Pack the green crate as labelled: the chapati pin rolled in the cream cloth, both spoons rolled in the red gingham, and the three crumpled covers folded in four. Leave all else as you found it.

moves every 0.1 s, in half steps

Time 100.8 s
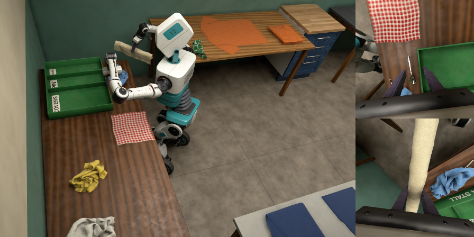C548 R450865757469594514458500409039e526832787 L425862633500600500406500465060e449811564

B501500516
B501500516
B501500516
B501500515
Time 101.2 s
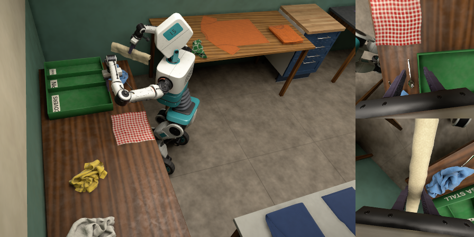C548 R444865752468594513463500407039e519832786 L426862627500600500408500460060e453812559

B501500515
B501500514
B501500512
B501500509
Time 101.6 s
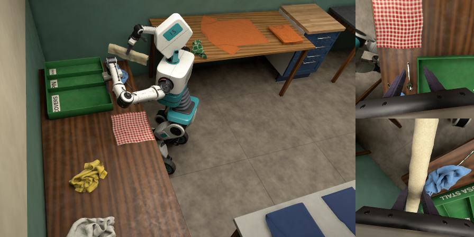C548 R440865748468594512467500406039e513832785 L427862622500600500410500457060e457812556

B500500507
B500500505
hold
B500500502
